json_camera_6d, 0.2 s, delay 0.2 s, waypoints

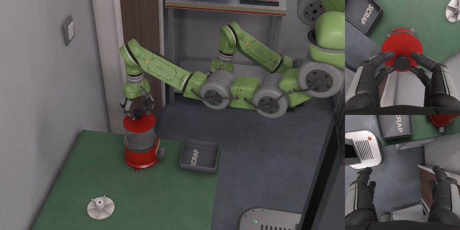R 169 -91 1677, -19 81 55, -93 -33 15, 126, tips 18 -74 147, 18 74 147, -18 74 147, -18 -74 147. L -126 -10 1533, 1 76 65, -86 34 -38, 33, tips 18 25 146, 18 -25 147, -18 -25 146, -18 25 147. Base. Camera 1212, -1 -76 -65
{"right": {"position": [0.169, -0.091, 1.677], "rotation": [-0.302, 0.486, -0.821, -0.934, -0.325, 0.151], "gripper": 0.126, "thumb": [0.018, -0.074, 0.147], "index": [0.018, 0.074, 0.147], "middle": [-0.018, 0.074, 0.147], "ring": [-0.018, -0.074, 0.147]}, "left": {"position": [-0.126, -0.010, 1.533], "rotation": [0.511, 0.552, -0.659, -0.860, 0.338, -0.383], "gripper": 0.033, "thumb": [0.018, 0.025, 0.146], "index": [0.018, -0.025, 0.147], "middle": [-0.018, -0.025, 0.146], "ring": [-0.018, 0.025, 0.147]}, "base": [0.000, 0.000, 0.000]}

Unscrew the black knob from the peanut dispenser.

{"right": {"position": [0.168, -0.092, 1.677], "rotation": [-0.301, 0.486, -0.821, -0.933, -0.326, 0.150], "gripper": 0.126, "thumb": [0.018, -0.074, 0.147], "index": [0.018, 0.074, 0.147], "middle": [-0.018, 0.074, 0.147], "ring": [-0.018, -0.074, 0.147]}, "left": {"position": [-0.126, -0.009, 1.532], "rotation": [-0.413, 0.591, -0.693, -0.911, -0.264, 0.318], "gripper": 0.033, "thumb": [0.018, 0.025, 0.146], "index": [0.018, -0.025, 0.147], "middle": [-0.018, -0.025, 0.146], "ring": [-0.018, 0.025, 0.147]}, "base": [0.000, 0.000, 0.000]}
